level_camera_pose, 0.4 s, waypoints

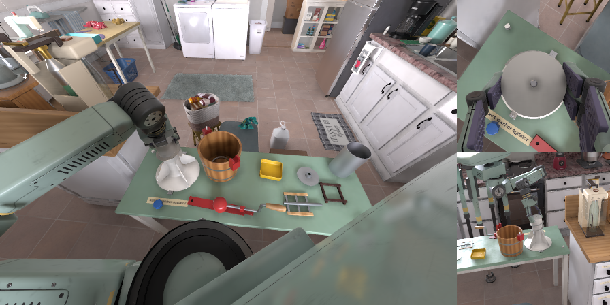R -232 397 370, -23 88 43, 88 0 47, 69. Base. Camera 1221, 0 78 63, 100 0 0
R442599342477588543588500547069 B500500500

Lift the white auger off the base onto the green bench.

R442570339477588542588500548059
